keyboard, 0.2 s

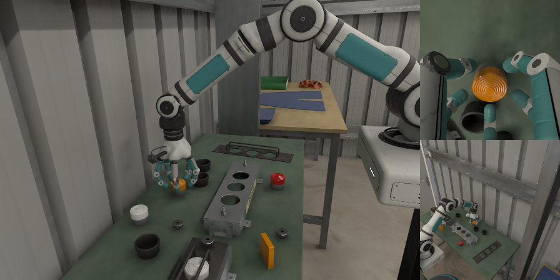R -122 446 815, 0 100 0, -4 0 100, 65, tips 0 -40 147, 38 -12 147, 23 33 146, -23 33 147, -38 -12 146. Base. Camera 490, -2 35 94, 100 4 0

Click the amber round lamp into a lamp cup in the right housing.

> x7 thumb 0 4 0 index -5 1 0 middle -1 -4 0 ring 2 -3 0 little 3 1 0
